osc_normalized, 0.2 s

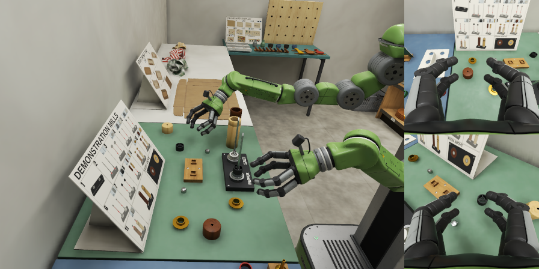R 821 -162 911, 61 50 -62, 63 -77 0, 51, tips 18 -33 147, 18 34 146, -18 34 147, -18 -34 147. L 662 274 1015, 89 -8 -44, -9 -100 0, 51, tips 18 34 146, 18 -33 147, -18 -34 146, -18 34 146. Base. Camera 845 821 1480, -4 -85 -52, -100 2 5

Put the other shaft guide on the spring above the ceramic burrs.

[-0.003, -0.001, 0.002, 0.000, 0.000, 0.000, 0.18, 0.000, 0.000, 0.000, 0.000, 0.000, 0.000, 0.000, 0.000, 0.000, 0.000, 0.000, 0.000, -0.004, 0.000, 0.003, 0.000, 0.000, 0.000, 0.18, 0.000, 0.000, 0.000, 0.000, 0.000, 0.000, 0.000, 0.000, 0.000, 0.000, 0.000, 0.000, 0.011, 0.000, 0.000]
